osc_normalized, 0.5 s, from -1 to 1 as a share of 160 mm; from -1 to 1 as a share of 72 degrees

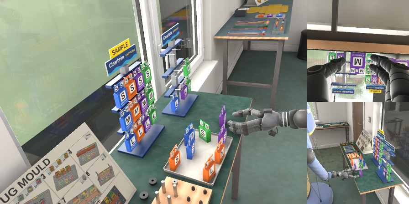R 633 -395 32, 96 18 -20, -19 98 1, 67, tips 0 -46 176, 15 44 178, -15 44 178. Base. Camera 324 494 692, 57 -65 -50, -80 -59 -13

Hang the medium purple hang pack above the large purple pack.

[0.100, 0.013, 0.003, 0.003, 0.000, 0.009, 0.11, 0.000, 0.000, 0.000, 0.000, 0.000, 0.000, 0.000, 0.000, 0.000, 0.000, 0.001, 0.001]
